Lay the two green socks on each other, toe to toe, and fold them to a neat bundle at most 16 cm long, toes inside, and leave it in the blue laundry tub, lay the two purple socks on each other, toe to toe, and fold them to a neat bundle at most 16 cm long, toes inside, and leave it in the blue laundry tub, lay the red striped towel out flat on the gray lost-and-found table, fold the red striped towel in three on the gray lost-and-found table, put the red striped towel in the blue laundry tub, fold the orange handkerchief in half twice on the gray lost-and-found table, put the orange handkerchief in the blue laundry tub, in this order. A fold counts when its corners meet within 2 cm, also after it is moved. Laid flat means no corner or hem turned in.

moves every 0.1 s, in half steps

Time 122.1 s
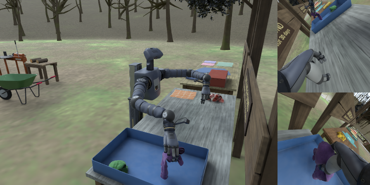C521 R542672448499599488500488401026t515527624i524568625m506568625r490541565l479540559e494631543 L644672637499600498534502594044t515483624i524424625m507423625r490460566l479460559e638630736

hold
hold
hold
hold
hold
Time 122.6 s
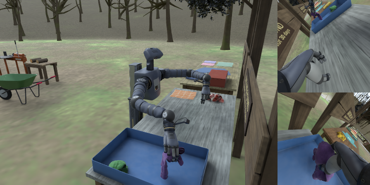C521 R542672448499599488500488401026t515527624i524568625m506568625r490541565l479540559e494631543 L644672636499600498534502594044t515483624i524424625m507423625r490460566l479460559e638630736

R492506501
R480516500502500499500
R467530499
R454540500504500498500
R448546500504500500500
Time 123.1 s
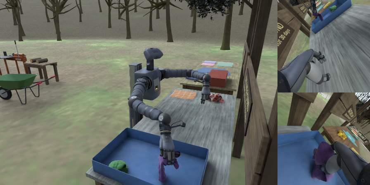C521 R535678448500599490500490401026t515527624i524568625m506568625r490541565l479540559e489632544 L644672637499600498534502594044t515483624i524424625m507423625r490460566l479460559e638630736

R444548500504500500500
R446548501504500500500
R448546500
R452540501504500498500
R454534500
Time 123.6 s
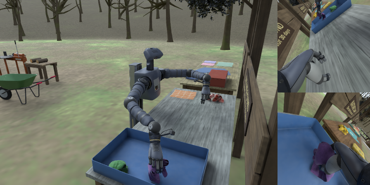C521 R521691448500600493500493400026t515527624i524568625m506568625r490541565l479540559e481634546 L644672636499600498534502594044t515483624i524424625m507423625r490460566l479460559e638630736

R457532501503500501500
R459530500503500501500
R461530501
R461530501502500499500
R461528501
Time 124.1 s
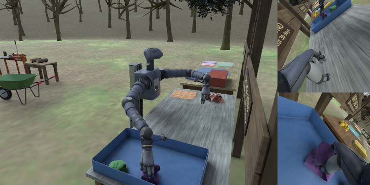C521 R510700448500600495500495400026t515527624i524568625m506568625r490541565l479540559e478634547 L644672637499600498534502594044t515483624i524424625m507423625r490460566l479460559e638630736

R465526500503502501500
R474520500
R485512500
hold
hold
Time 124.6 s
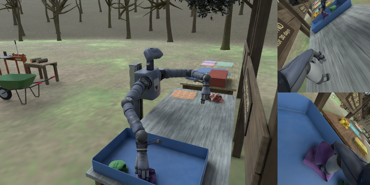C521 R503704448500600496499496400026t515527624i524568625m506568625r490541565l479540559e477635547 L644672637499600498534502594044t515483624i524424625m507423625r490460566l479460559e638630736

hold
R500502500
L501500502
Rt500494501i500506501m500506501 L506500508500494500500t500494500i500503500m499502500
R499500503t500482501i500518501m500518501r500499501 L514500518500488500500t500498500i500502500
Rt500474500i500524500m500525500 L526502535500480500500t500493499i500504499m500503499r500500499
R500502504t500476499i500520499m500520499 L534504549500470500500t500501500i500499500m500501500r499500500
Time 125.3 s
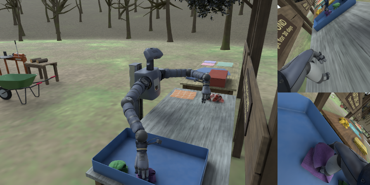C521 R503704448500600496499496400056t515513625i524584627m507584627r490540565l479540559e477635547 L647672641500600498525502597038t515479624i524426625m506425625r490460566l479460559e637630741

Rt500481498 L539506555498466501500i500499500
R502502504500498500500t500487498 L542506558497464499500r500500501
L542506558499464498500
R499500503 L542506558500464500500
Rt501499500 L542506558498464501500
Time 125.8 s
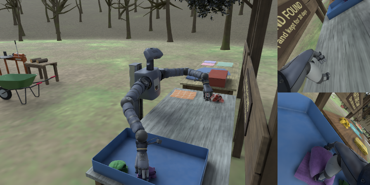C521 R503704449500600497500497400086t515493623i524594626m507594625r490540566l479540559e476634547 L659674657500600497491503600039t515480624i524426625m506426625r490460566l479460559e632630757

R499498503t501501501 L543506560498464501500e476490551
Rt500503501 L543506560500464500500
R499500503t500504501 L542504558499464498500
R500502504t500505501 L541506556499464498500
R499498503t500505501 L542506558500464500500
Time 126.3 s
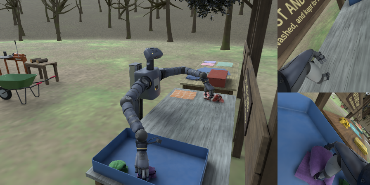C521 R503704450500600497500497400083t515496624i524594626m507594625r490540566l479540559e475633548 L671675673502600496457505590039t515480624i524426625m506426625r490460566l479460559e625629769

R500492500 L542506558500464500500
R502482499t499504500 L542506558499464498500
R500466500t499502500 L542506558499464498500
R501452502t499500500 L542506558499464498500
R503444503t500499500 L542506558499464498500
